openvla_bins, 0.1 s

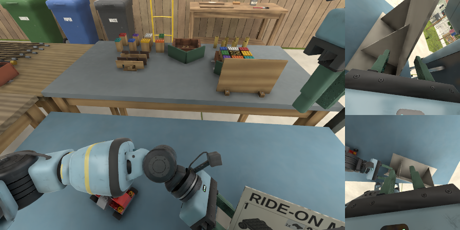R 226 -21 238, 0 70 72, 98 -14 14, 35. L 132 239 311, 75 65 -9, -32 23 -92, 61. Base. Head -7 46. Camera 1296, 0 -70 -72

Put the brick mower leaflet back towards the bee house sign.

128 128 128 128 128 128 81 128 128 128 128 128 128 141 128 128 128 128 128
